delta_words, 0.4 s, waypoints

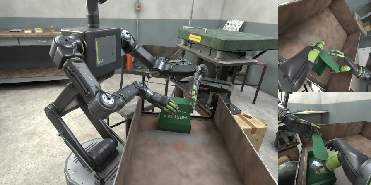R 182 500 913, 52 76 39, 75 -19 -64, 88, tips 16 -5 125, 20 100 125, 4 97 125, -13 95 122, -28 96 107. L 249 446 945, -92 33 -20, -36 -59 72, 30, tips 55 -104 75, 26 -144 97, 5 -154 101, -17 -145 98, -40 -123 85. Base. Camera 1253, 1 41 91, 100 -2 0

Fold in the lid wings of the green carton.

R right 1 down 2 away 3 tipnear 2 ccw 2 tipleft 1 close 18t498505501i501495501m500498500r500498500l500499501 L down 1 away 4 tipaway 1 close 1i500501501m499501502r500502502l500500500 B500500500
